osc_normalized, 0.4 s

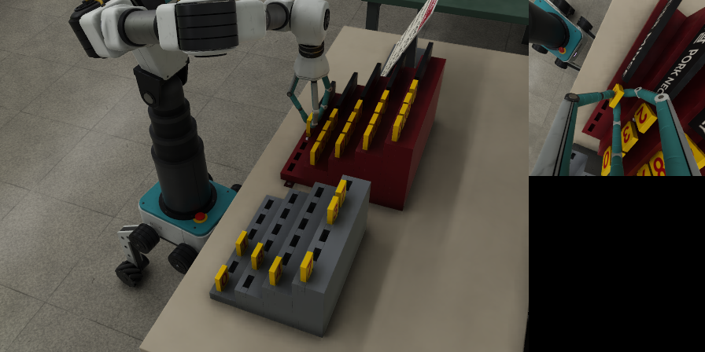R 433 73 850, 1 0 -100, 99 17 1, 16, tips 0 -11 200, 13 9 200, -14 8 200. Base. Camera 984 -941 1772, -41 59 -70, 85 53 -5

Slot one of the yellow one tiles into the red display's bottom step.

[-0.002, -0.004, -0.069, 0.000, 0.000, 0.000, 0.99, 0.000, 0.000, 0.000, 0.000, 0.000, 0.000, 0.000, 0.000, 0.000, 0.000, 0.000, 0.000]
